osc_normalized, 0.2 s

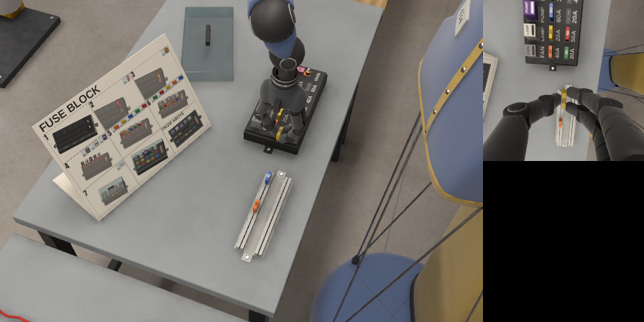R 453 -140 160, 0 1 -100, -96 27 0, 5, tips 0 -14 176, 15 14 178, -15 13 178. Base. Camera 462 737 1251, 6 -58 -81, -99 -10 0

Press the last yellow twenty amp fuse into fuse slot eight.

[-0.087, -0.309, 0.001, 0.000, 0.000, 0.000, 1.00, 0.000, 0.000, 0.000, 0.000, 0.000, 0.000, 0.000, 0.000, 0.000, 0.000, 0.000, 0.000]
